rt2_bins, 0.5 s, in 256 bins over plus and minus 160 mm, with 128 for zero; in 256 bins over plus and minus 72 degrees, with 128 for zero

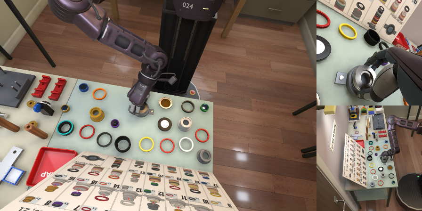R 427 -134 31, 0 0 -100, 90 -44 0, 44, tips 8 11 104, 23 66 105, 6 68 105, -8 36 47, -18 35 43. Base. Camera 712 -69 621, -46 0 -89, -16 98 8

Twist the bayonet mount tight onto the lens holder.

0 128 127 136 128 128 128 37 122 93 133 131 152 130 129 150 131 128 127 130 128 127 130 128 128 128
